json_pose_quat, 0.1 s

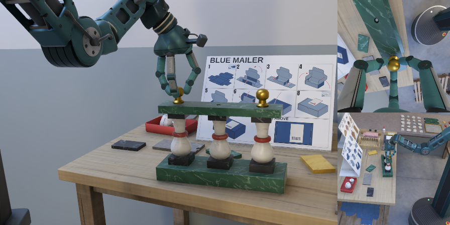R 512 -304 232, -5 -4 -100, -28 96 -2, 28, tips 0 -23 151, 19 11 151, -19 11 151. Base. Camera -441 -268 428, 97 -1 -25, -3 -100 -6
{"arm": {"position": [0.512, -0.304, 0.232], "rotation": [0.026, 0.143, -0.989, 0.016], "gripper": 0.028, "thumb": [0.000, -0.023, 0.151], "index": [0.019, 0.011, 0.151], "middle": [-0.019, 0.011, 0.151]}, "base": [0.000, 0.000, 0.000]}

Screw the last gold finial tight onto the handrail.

{"arm": {"position": [0.512, -0.305, 0.232], "rotation": [0.019, 0.351, -0.936, 0.025], "gripper": 0.031, "thumb": [0.000, -0.024, 0.152], "middle": [-0.019, 0.012, 0.151]}}
